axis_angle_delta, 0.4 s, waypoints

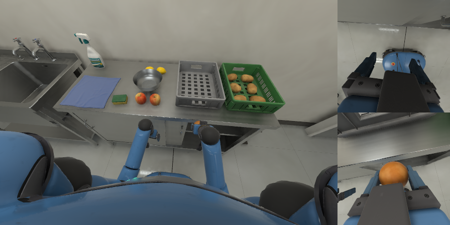R 434 -146 907, 60 -2 -80, -2 -100 1, 71. L 396 159 751, 9 -1 -100, -12 -99 0, 94. Camera 101 7 1519, 56 6 -82, 10 -100 0

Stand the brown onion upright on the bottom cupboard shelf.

right position: 2.7 -4.7 -15.6; rotation: 0.04 1.00 0.08 7.4; gripper: 6.1
left position: 0.0 0.0 0.0
